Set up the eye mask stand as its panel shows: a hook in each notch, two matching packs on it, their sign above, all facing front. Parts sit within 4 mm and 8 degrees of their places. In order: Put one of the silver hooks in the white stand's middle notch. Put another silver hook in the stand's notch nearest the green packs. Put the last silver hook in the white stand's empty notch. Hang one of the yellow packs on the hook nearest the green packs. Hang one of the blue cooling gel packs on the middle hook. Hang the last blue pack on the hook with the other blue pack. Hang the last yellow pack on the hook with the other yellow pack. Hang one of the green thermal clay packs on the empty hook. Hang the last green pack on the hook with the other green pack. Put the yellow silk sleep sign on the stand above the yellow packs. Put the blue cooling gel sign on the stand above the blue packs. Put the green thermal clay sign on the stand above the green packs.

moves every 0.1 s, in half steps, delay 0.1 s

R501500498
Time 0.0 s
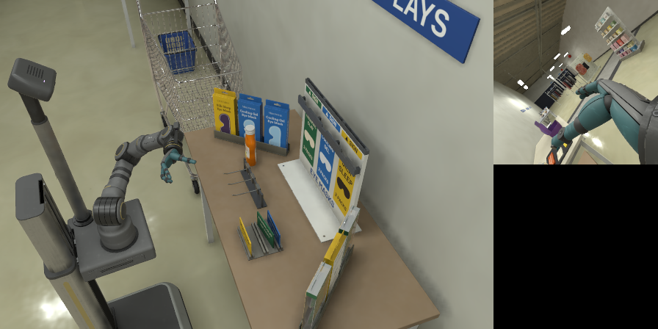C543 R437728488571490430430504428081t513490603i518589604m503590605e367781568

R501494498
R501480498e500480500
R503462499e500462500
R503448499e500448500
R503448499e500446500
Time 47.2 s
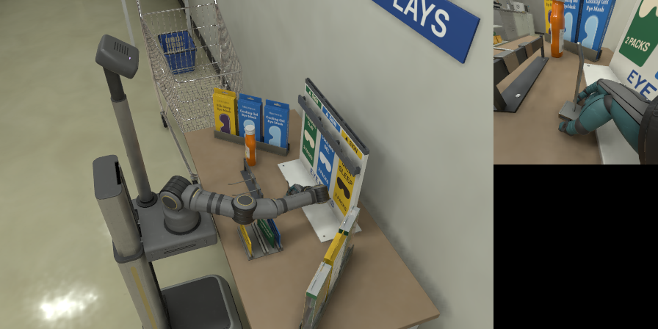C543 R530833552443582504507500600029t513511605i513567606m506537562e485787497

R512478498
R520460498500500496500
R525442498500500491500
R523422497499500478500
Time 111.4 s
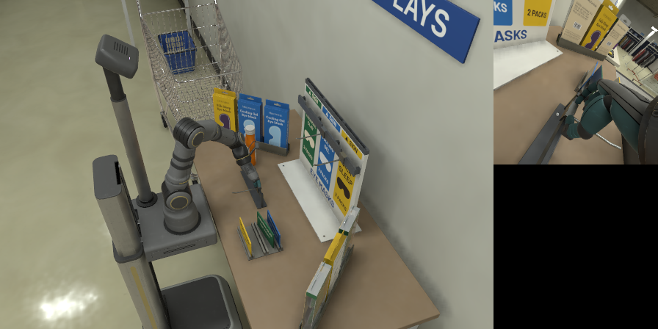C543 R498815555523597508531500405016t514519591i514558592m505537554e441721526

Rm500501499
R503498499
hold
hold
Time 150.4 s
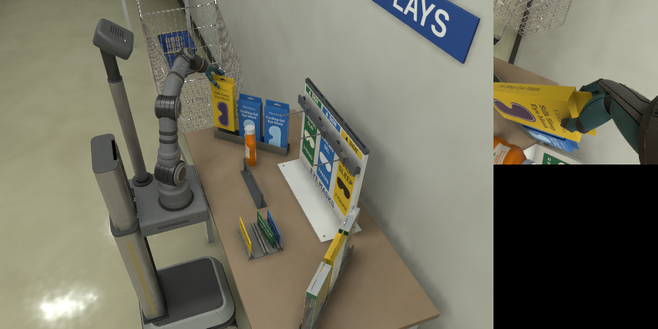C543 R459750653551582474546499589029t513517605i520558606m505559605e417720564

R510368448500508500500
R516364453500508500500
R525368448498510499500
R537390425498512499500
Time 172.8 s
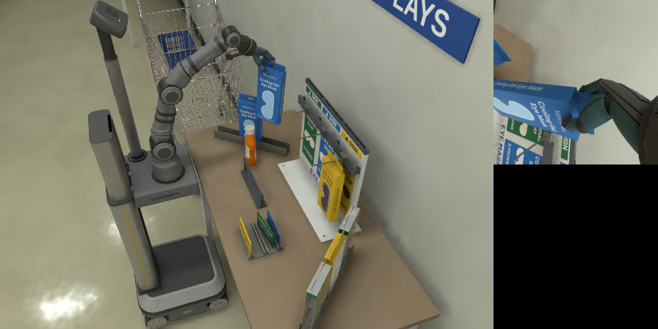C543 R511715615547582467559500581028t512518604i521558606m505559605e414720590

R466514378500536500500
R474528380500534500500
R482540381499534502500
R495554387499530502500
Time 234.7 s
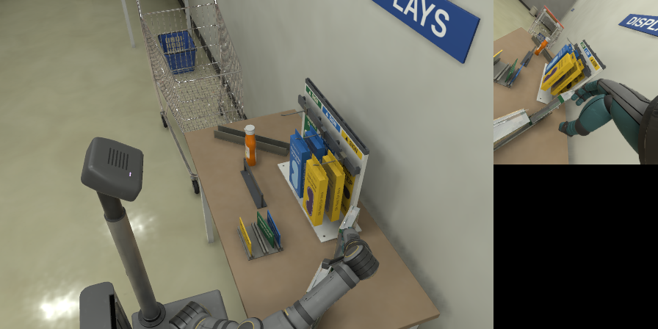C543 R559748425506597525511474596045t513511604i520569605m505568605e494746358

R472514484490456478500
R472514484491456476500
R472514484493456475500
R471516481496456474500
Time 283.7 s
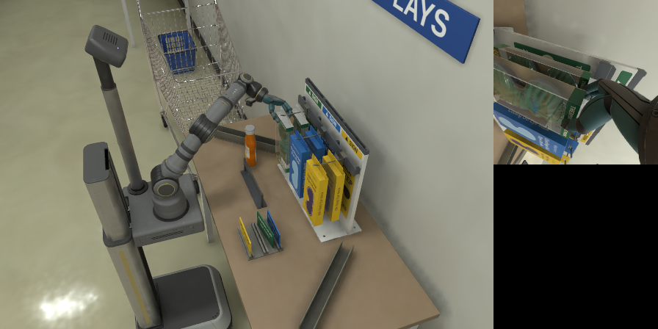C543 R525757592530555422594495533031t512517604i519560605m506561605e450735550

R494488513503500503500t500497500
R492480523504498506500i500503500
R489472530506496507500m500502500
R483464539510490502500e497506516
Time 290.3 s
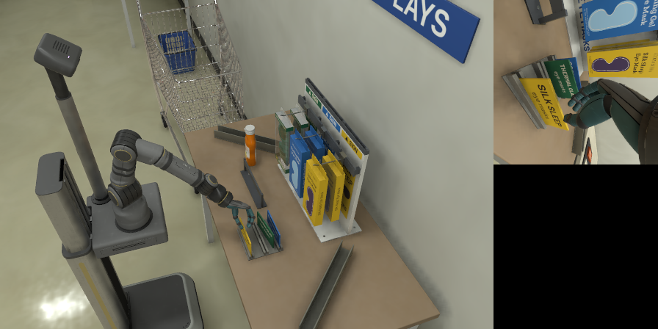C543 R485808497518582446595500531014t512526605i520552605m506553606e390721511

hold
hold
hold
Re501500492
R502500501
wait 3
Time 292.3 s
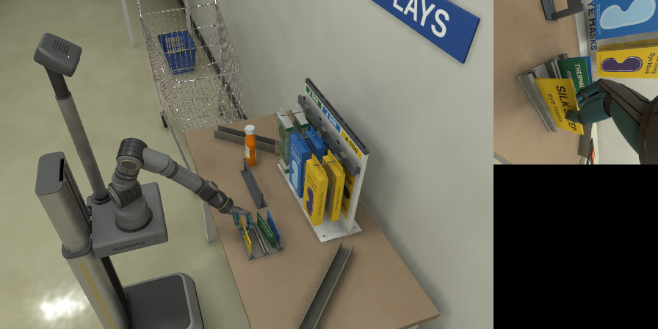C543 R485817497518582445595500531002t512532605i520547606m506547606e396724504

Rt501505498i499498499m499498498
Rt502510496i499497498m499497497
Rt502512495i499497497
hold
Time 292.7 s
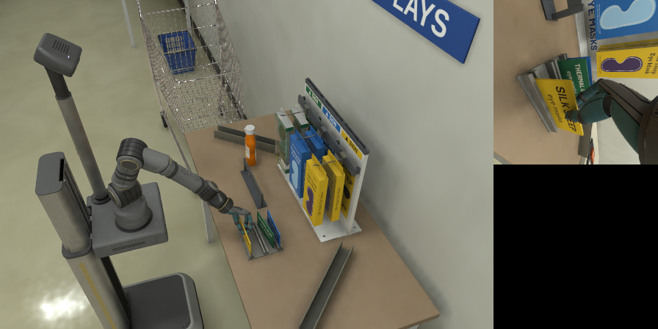C543 R485817497518582445595500531000t512532605i520544606m505545605e396724504

Rt501510497
hold
hold
R502490501
R502476501
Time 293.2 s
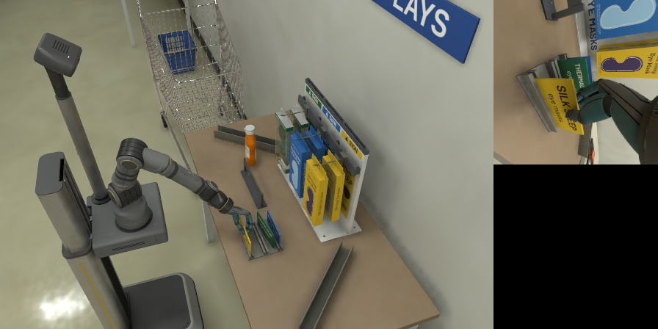C543 R485818497518582445595500531000t512533605i520546605m505546605e396724504

R502452501
R500432500
R499416502
R500406504501500498500
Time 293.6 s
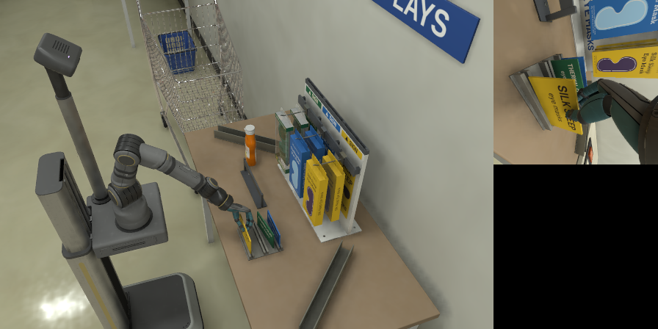C543 R485812497517582445595501531000t512533605i520546605m505546605e393722508

R502396512505500493500
R503390519507500488500
R501380527507500483500
R502370531509500480500
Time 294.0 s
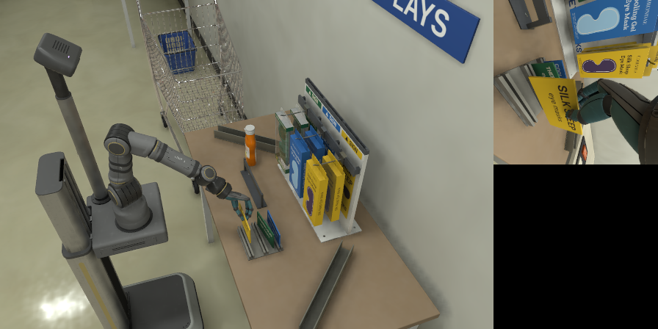C543 R485796498520582446595498531000t513533605i520546605m505546605e383718518

R499364537510500476500
R499360537510500476500
R499360537510500476500
R500360535510500476500
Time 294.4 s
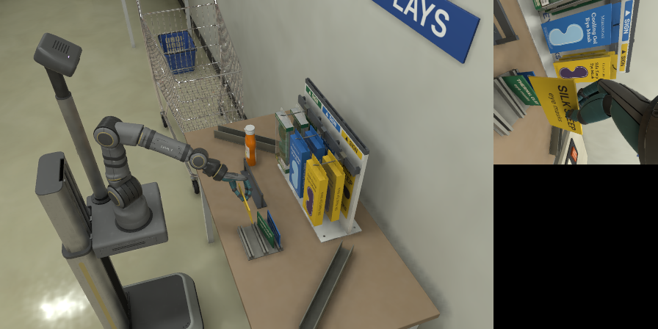C543 R485774503530581450594484530000t512533605i520546605m505546605e373718526

R500362535510500476500
R500362535509500475500
R500362535508500477500
R500362535508500477500
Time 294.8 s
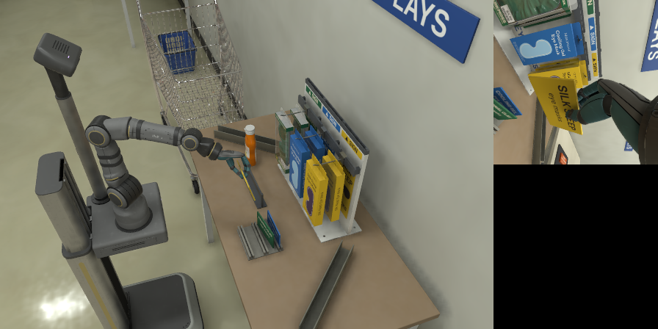C543 R486752509540579454591470529000t512533605i520546605m505546605e365719529

R499372532508500477500
R500384530505500478500
R500408524503500482500
R502434516503500488500
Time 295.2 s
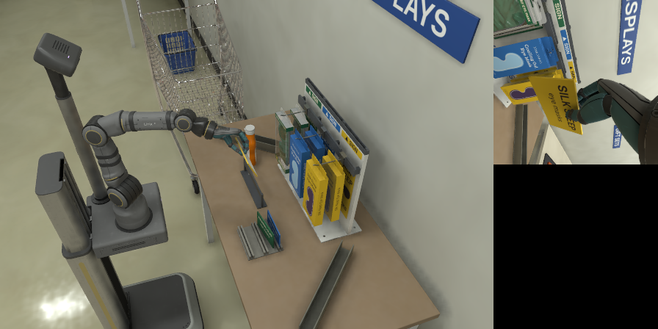C543 R485730515550575457586458528000t512533605i520546605m505546605e363719530

R501462507
R503482503
R502494501501500498500
hold
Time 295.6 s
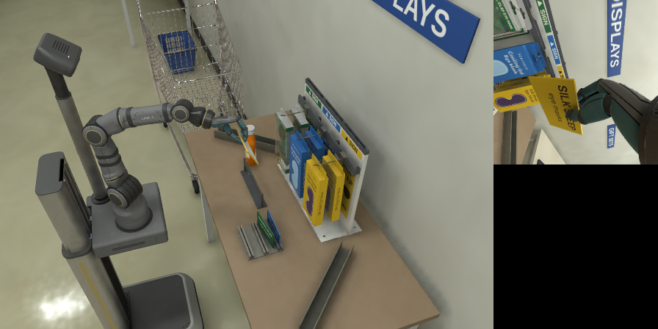C543 R486721517554573458584453527000t512533605i520546605m505546605e363719530

hold
R503500499
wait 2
B504498500
B514493500
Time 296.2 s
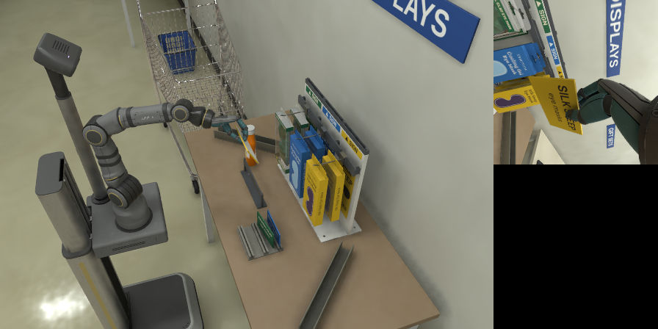C543 R486721517554573459584453527000t512533605i520546605m505546605e363719530

B527486500
B540479499
Ri498495499 B549474499
B555471499
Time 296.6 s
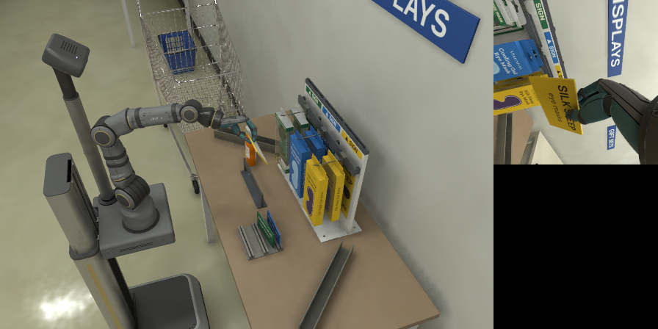C543 R496721515554573458584453527000t512533605i520546605m505546605e374719528

B557470499
B556470499
B551473500
B543477500
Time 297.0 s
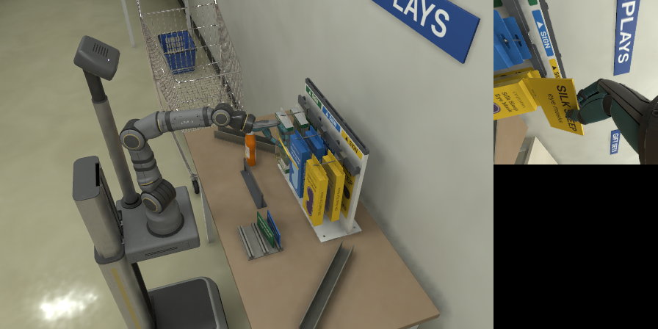C543 R522721510554573458584453527000t512533605i519546606m505546605e399719522

B533482499
B520489499
hold
hold
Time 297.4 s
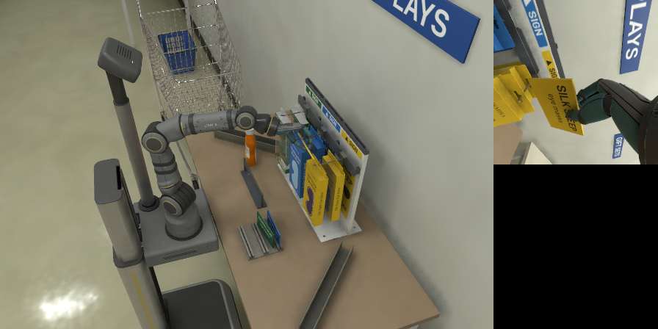C543 R539722505554573458584453526000t512533605i519546606m505546605e415719519

hold
hold
hold
hold
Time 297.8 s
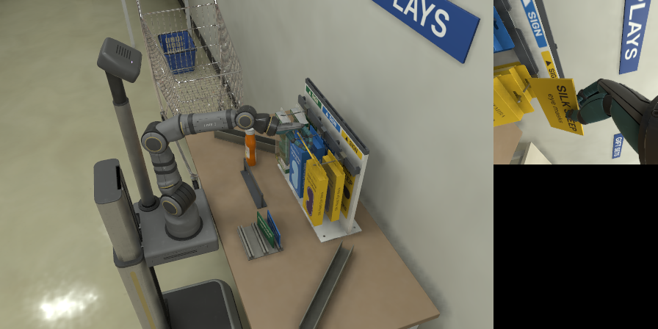C543 R537721506554573458584453526000t512533605i519546606m505546605e415719519

hold
R509494504501500498500
R520486509
R539470521502500494500
R558456532501500492500
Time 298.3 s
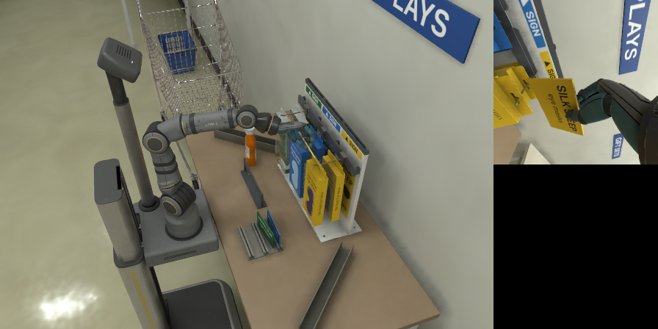C543 R539720507555573458584452526000t512533605i519546606m505546605e416719519

R579444545503500488500
R591440551502500486500
R597444548504498486500
R597452542504498486500
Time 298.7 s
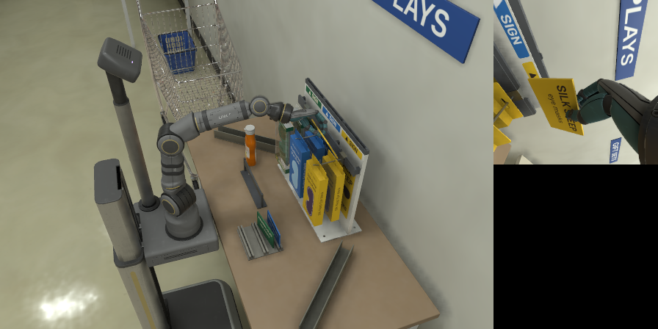C543 R551712514558570459581447526000t512533605i519546606m505546605e428718515

R594468534503500488500
R588482529
R572494525
R553500519500500496500
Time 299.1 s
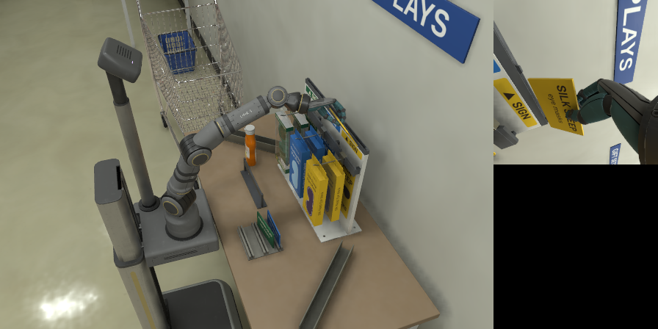C543 R566706520562568460578443525000t512533605i519546606m505546605e448722505

R530502511499500497500
hold
R506500502
hold
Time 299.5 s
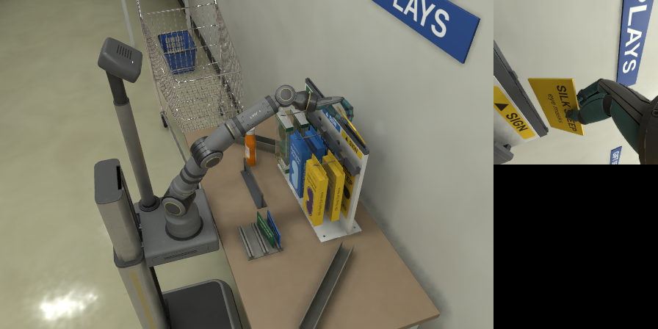C543 R571707522563567460578442525000t512533605i519546606m505546605e456726506

Rt500509497i499495498
hold
hold
R503504499497498503500
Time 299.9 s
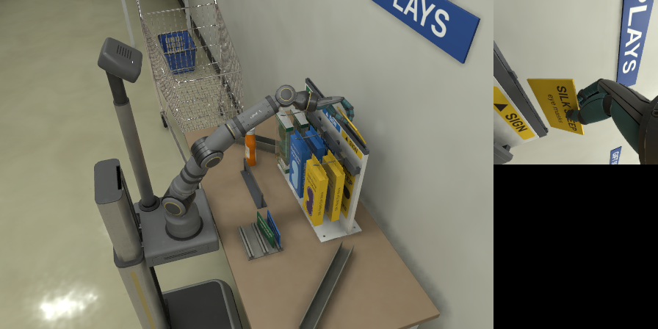C543 R571707522563567460577442525000t512533605i519546605m505546605e457726506

R502508501495496507500
R504514502494496508500
R502516501495496507500
R502516501498498506500
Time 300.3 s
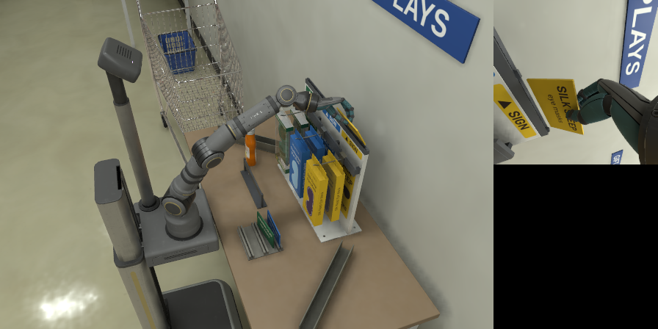C543 R572708522562567459579445528000t512533605i519546605m505546605e457726506

R503514499
R501512498
R501510498
R501508498
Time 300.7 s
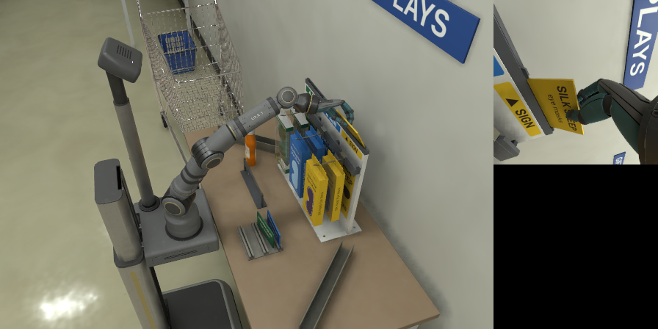C543 R572710522561568459579446529000t512533605i519546605m505546605e457726506

R500506500
hold
hold
hold
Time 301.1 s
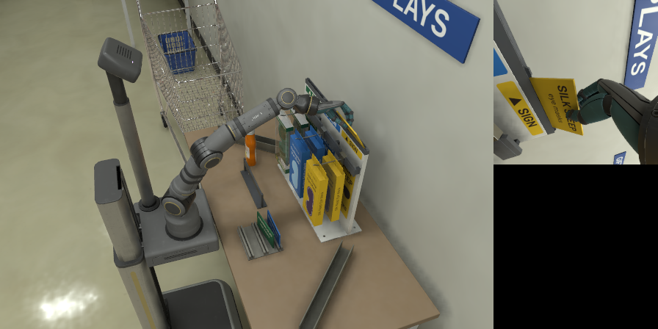C543 R572711522561568459579446529000t512533605i519546606m505546605e456726506

R504500500498502499500
R508500501496502498500
R514498504
R517496505
R521496507
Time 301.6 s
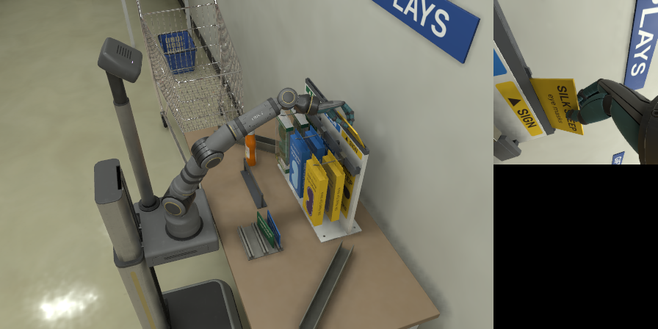C543 R573711522561567458579446529000t512533605i519546605m505546605e457726506

R524496506
R525498507
R525500507
R524504506
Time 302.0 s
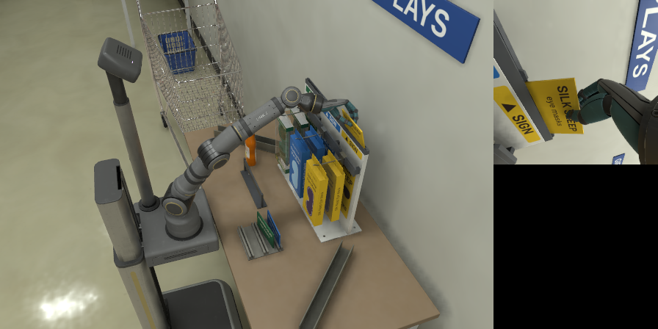C543 R576711523561567458579446529000t511533605i519545605m505547606e463729508

R521508507
R515508505t503508497
R512508503
R508506501
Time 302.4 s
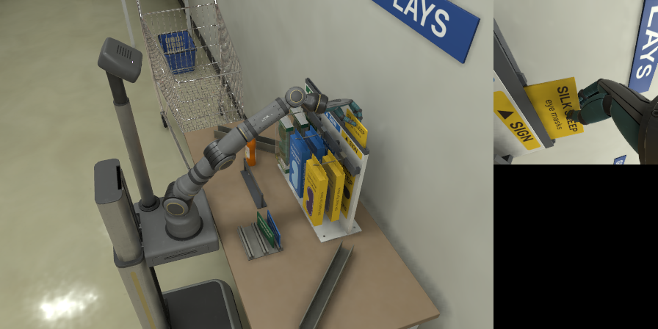C543 R579712525561567458579447529001t510534604i519545605m505548606e467732511

R504504500499500497500
hold
Rt505508498m500493497
hold
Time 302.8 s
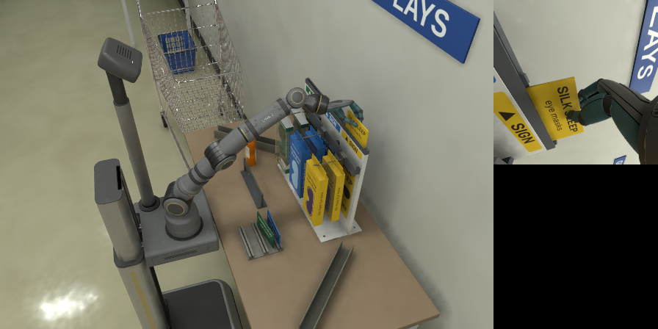C543 R580713525561567457579446529001t510533604i519545605m505548606e467732511

hold
Rt504507498i500497499m499495498
R503500499502500501500t501502499i500499499m499498499
R503502499t500499500i500501500m500501500
Rt500499500i500502500m500501500
